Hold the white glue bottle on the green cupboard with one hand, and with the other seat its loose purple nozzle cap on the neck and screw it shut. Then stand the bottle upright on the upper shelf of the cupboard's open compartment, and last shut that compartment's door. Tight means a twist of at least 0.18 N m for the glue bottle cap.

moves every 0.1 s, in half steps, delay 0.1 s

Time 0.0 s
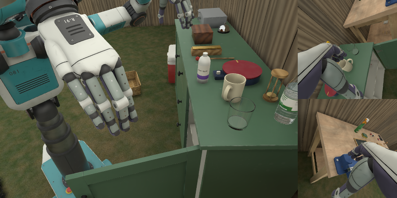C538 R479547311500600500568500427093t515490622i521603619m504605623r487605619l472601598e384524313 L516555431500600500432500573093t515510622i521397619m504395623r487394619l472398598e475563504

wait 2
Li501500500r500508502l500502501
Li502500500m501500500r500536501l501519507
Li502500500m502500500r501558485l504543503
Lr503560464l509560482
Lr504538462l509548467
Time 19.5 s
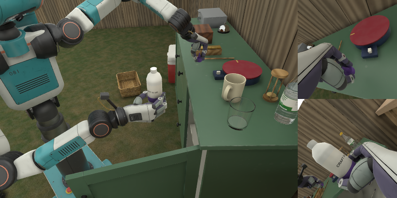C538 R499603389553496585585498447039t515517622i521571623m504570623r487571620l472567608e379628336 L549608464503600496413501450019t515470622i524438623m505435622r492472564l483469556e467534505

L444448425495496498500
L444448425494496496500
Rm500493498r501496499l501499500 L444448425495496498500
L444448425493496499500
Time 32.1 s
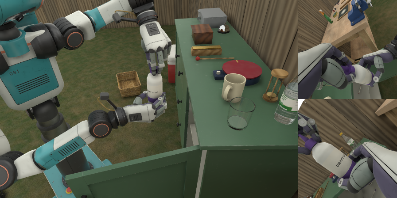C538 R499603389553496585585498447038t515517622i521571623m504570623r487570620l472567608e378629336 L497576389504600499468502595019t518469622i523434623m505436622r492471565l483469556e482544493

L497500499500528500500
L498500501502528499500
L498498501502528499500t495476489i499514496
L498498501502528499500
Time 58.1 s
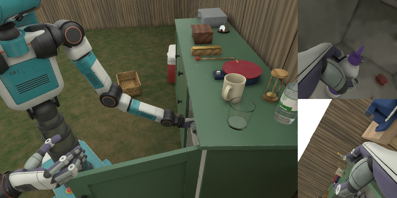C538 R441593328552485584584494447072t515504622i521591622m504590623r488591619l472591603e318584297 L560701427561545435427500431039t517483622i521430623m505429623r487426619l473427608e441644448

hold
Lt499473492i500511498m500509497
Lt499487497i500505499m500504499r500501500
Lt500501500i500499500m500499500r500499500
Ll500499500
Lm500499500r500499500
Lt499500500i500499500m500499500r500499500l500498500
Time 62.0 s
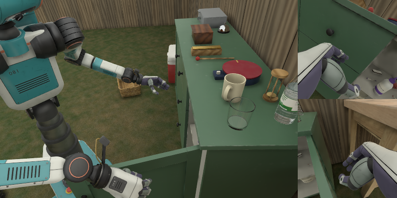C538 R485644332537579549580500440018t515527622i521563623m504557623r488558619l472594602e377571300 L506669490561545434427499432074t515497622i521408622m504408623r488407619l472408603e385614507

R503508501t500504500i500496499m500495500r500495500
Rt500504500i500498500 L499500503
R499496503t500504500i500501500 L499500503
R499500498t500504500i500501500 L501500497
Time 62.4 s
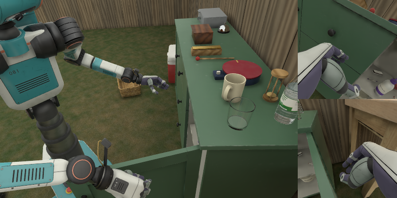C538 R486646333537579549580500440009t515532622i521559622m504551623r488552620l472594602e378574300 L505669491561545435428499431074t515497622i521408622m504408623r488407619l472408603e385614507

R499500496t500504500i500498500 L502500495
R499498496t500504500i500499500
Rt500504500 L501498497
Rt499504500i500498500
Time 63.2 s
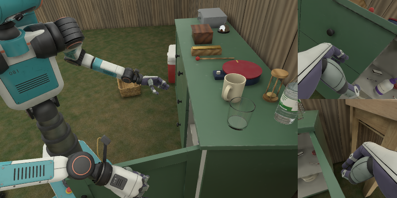C538 R484646337537578550580500440000t515541622i521555621m504551623r488552620l472594602e377576300 L506669490561545435427499431074t515497622i521408622m504408623r488407619l472408603e385615507

R486500568505500496500t501509496i500496499m500497499
R490500577507498495500t502507497m500497499
R494500576509498494500t501502499i500498499m500498499e508538514
R498502572509500494500e509544518
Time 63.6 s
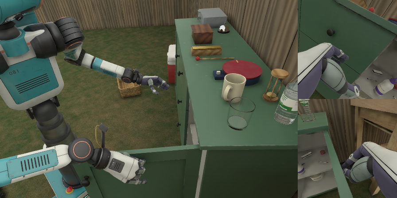C538 R482646352540575553580500440000t515544621i522554621m504551623r488552619l472594602e375585301 L506669490561545435427499431074t515497622i521408622m504408623r488407619l472408603e385615507

R505502571509500494500e506562526
R511500571508498493500e501580536
R516500571508498493500e496596549
R520500567510498494500e492610566
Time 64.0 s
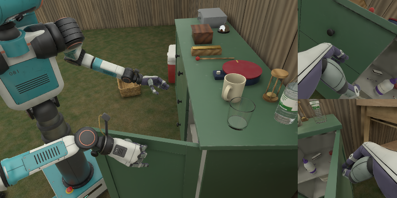C538 R483647368543569558581500441000t515543621i521554621m504551623r488552619l472594602e376598307 L506669490561545435427499431074t515497622i521408622m504408623r488407619l472408603e385615507

R526502565510498494500e490614584
R530502564508500493500e492614604
R533500562508500493500t502510495i499494498m501497498l500499500e495606623
R539500560510500492500t504522488i499488495m501494496e501592637 L500500500
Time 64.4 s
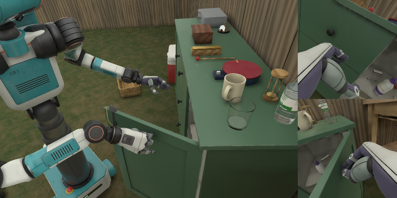C538 R490647382545563563581501442000t515543621i521554621m504550623r488552619l472594602e375622325 L506669490561545435427499431074t515497622i521408622m504408623r488407619l472408603e385615507

R543502554510500492500t505530482i498483493m501491496e507570637
R545502553508500493500m501492496l500503499e516548636 L498500501
R549500554508500493500l500505498e528522614 L495498504
R553498548508500493500t504519489i496489495m500494497e540494562
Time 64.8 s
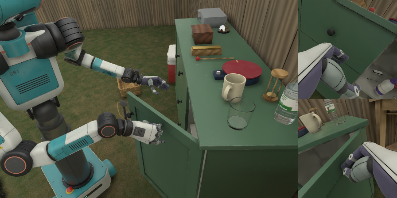C538 R499647395547556568582501443000t515548620i524551620m505550622r488552619l472595602e377638354 L505669490561545435428499431074t515497622i521408622m504408623r488407619l472408603e385615506

R558500537508500493500t503516492i496491497m499495498l500501500e550474512 L503500497
R561500529508500493500t501509496i498495498m499498499e558464490 L503500497
R556500523509500494500t502506497i501496498m499499499e555462487
R546498518507500495500t501499500i501500500m499501500e548464491 L500498500
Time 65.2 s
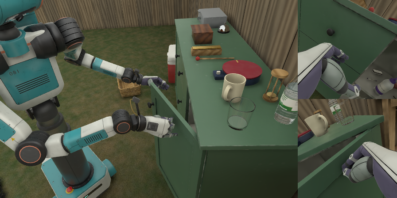C538 R512647402550549571582500443000t514546620i521553621m504550623r488552619l472597601e388633361 L506669490561545435427499432074t515497622i521408622m504408623r488407619l472408603e385615507

R538498513505500496500e541466494
R535498512505498496500e537466496
R534500510505498496500t500500499i500500499e539466500
R533500508503500497500e538466504
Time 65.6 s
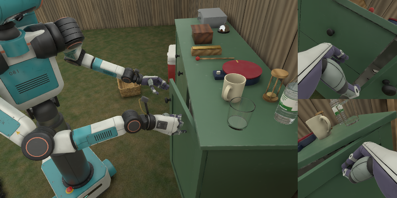C538 R521647405551544574583500444000t514545621i522554621m503550622r488552619l472597601e397625359 L506669490561545435427499431074t515497622i521408622m504408623r488407619l472408603e385615507

R533500506504500499500
R528498506506500498500i500499500
R518500501t499494502i500503502m500501501
R506500500t500496502i500510503l500497501
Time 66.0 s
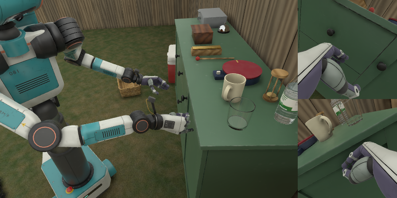C538 R528647407551541576583500444000t514545620i523555621m503551622r488552619l472597601e405618361 L506669490561545435427499431074t515497622i521408622m504408623r488407619l472408603e385615507

Rt499498502i499506502l500496502
Rt500501501i499500500m501500500l500498501
R498498501t500498500i499496499m501504499r500503500l499494502 L498500501
R487494499t501493500i499500500m501510500r500508500l500474506
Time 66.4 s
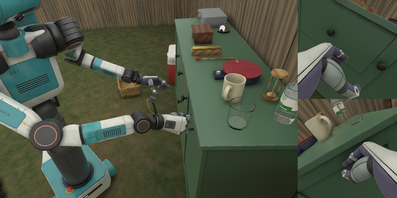C538 R528647407551541576583500444000t514541622i522560622m504552623r488552619l472594603e406617362 L506669490561545435427499431074t515497622i521408622m504408623r488407619l472408603e385615507

R472488494t501490500i500505501m500510500r500514501l501477505e475518469
R452480489t501488500i500509501m500511500r500509500l501487502e458530459
R435472487t501489500i500510501m500511500r500509499l501499500e438548464
R423468485t500489500i500510500m500512500r500511499l501505499e428556475
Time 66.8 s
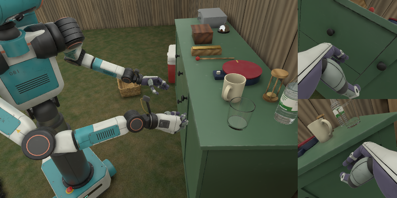C538 R521644405552541575582500443020t515530622i521565623m504564623r488564620l472571608e401622356 L506669490561545435427499431074t515497622i521408622m504408623r488407619l472408603e385615507

R421466484t500491500i500508500m500509500l501506499e426550482 L500498500
R428468486t500495500r500507500e435540489
R440474490l500502500e447530491
R456482492t500499500e461520494
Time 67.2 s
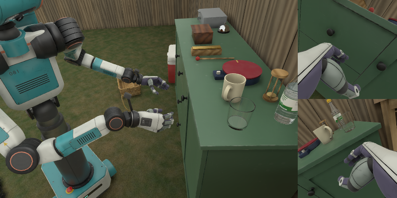C538 R504637402552541575582500443039t515521622i521574623m504575623r488575619l473577607e385633352 L506669490561545435427499431074t515497622i521408622m504408623r488407619l472408603e385615507

R469486493e474512495
R480492499e484508498
hold
hold
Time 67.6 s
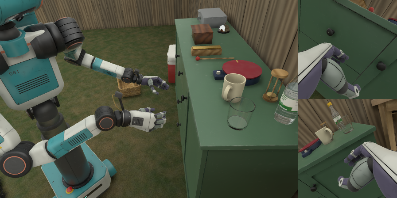C538 R498634401552541575582500443040t515520622i521575623m504575623r488576619l472577607e378636351 L506669490561545435427499431074t515497622i521408622m504408623r488407619l472408603e385615507

R501498502
hold
hold
hold
hold
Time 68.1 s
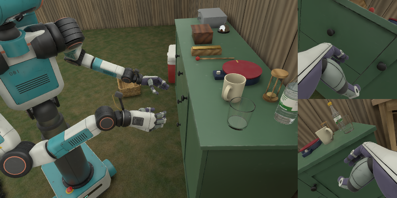C538 R498634401551541576583500444040t515520622i521575623m504575623r488576619l472577607e378636351 L506669490561545435427499431074t515497622i521408622m504408623r488407619l472408603e385615507

hold
L498498501
L501498497
L503500497
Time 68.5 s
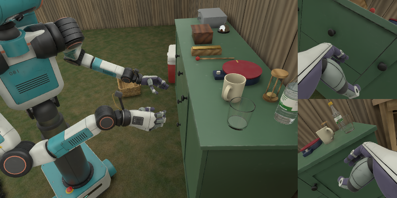C538 R498634401551541576583500444040t515520622i521575623m504575623r488576619l472577607e378636352 L505669491561545435428499431074t515497622i521408622m504408623r488407619l472408603e385615507

R500500500 L503500497
hold
hold
hold
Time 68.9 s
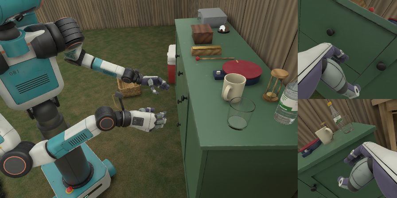C538 R499635401551541575583500444040t515520622i521575623m504575623r488576619l472577607e378636351 L506669490561545435427499431074t515497622i521408622m504408623r488407619l472408603e385615507

hold
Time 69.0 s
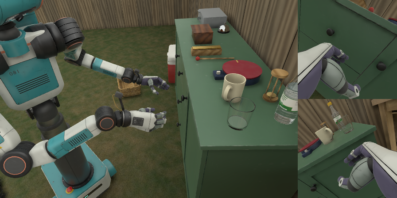C538 R499635401551541575583500444040t515520622i521575623m504575623r488576619l472577607e378636351 L506669490561545435427499431074t515497622i521408622m504408623r488407619l472408603e385615507

hold
hold
hold
hold
hold
hold
hold
hold
hold
R499498503
hold
R500500500
R500500500
hold
hold
hold
hold
hold
hold
hold
hold
hold
hold
hold
hold
hold
hold
hold
hold
hold
L499498498
R498498501
L500500500
L500500500
hold
hold
R500500500
hold
hold
hold
hold
hold
hold
hold
hold
hold
hold
hold
hold
hold
hold
L500500500
L499500503
L499498503
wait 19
L500500500
hold
hold
R499498498 L501498497
hold
hold
hold
R499500503 L497500503
hold
hold
hold
L500498500
hold
hold
hold
hold
hold
hold
hold
hold
hold
hold
hold
hold
hold
hold
hold
hold
hold
L500500500
hold
hold
hold
hold
hold
hold
hold
hold
hold
hold
hold
hold
hold
hold
hold
hold
hold
hold
R498498501 L498498501
hold
L501500497
L501500497
hold
R500500500
done
